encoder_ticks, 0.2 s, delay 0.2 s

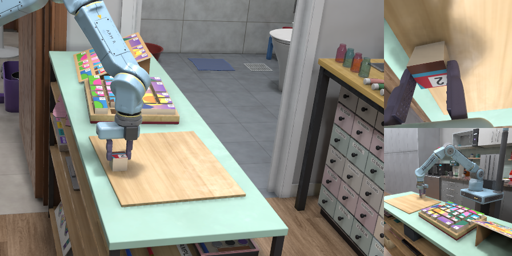R joints 1 54 -25 89 -138 -51 -130, 618 -157 46, 0 -1 -100, 96 29 0, 38. Torso joints 485. Base. Camera 678 -1659 763, 6 92 -39, 99 -3 10
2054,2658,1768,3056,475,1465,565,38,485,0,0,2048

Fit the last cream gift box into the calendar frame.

2050,2639,1761,3055,472,1444,578,33,485,0,0,2048
